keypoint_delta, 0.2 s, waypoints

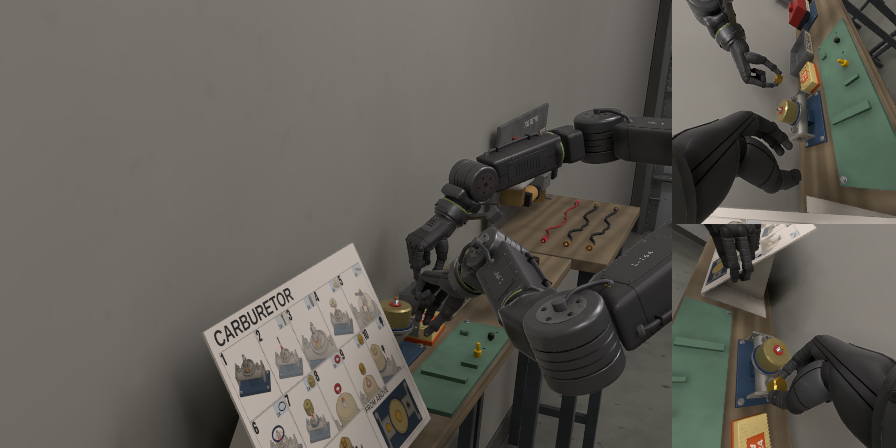R 192 532 1547, 1 100 0, -88 0 -48, 8, tips 12 24 105, 13 52 105, 5 38 53, -9 35 47, -18 36 43. L 173 533 1339, -45 89 7, 13 14 -98, 25, tips 13 -21 104, 20 -58 105, 5 -59 105, -8 -34 54, -18 -33 49. Base. Camera 661, 1 27 96, 100 -5 0

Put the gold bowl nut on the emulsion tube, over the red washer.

R458489463490500500508499501t501515495i502487495m500500500r500500500l500500500 L500500500501501496500500505t500500500i500500501m500501500r500500501l500500500 B500500500
